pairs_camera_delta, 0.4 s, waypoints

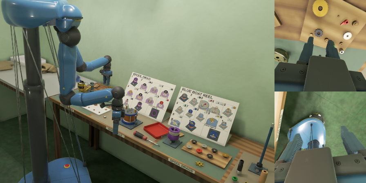R -126 214 1435, -8 93 36, 1 37 -93, 94. L -286 -80 2248, -8 93 37, 77 29 -57, 33. Base. Camera 862, 8 -93 -36

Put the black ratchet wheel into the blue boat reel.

R: position x=+0 y=+0 z=+0 | L: position x=-4 y=+19 z=+9 rotation rx=-2.0 ry=+21.6 rz=+8.5 | base forward=+0 left=+0 turn_left=+0.0
